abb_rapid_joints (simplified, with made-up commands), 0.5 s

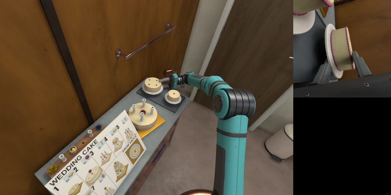R joints 56 38 85 78 98 -35, 711 -577 58, 68 73 -10, 7 7 100, 46. Camera 372 173 763, 35 -59 -72, -83 -56 6
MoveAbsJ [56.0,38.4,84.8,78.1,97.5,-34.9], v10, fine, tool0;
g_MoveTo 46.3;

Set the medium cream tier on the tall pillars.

MoveAbsJ [56.0,36.7,83.6,78.2,98.0,-32.1], v50, fine, tool0;
g_MoveTo 41.2;
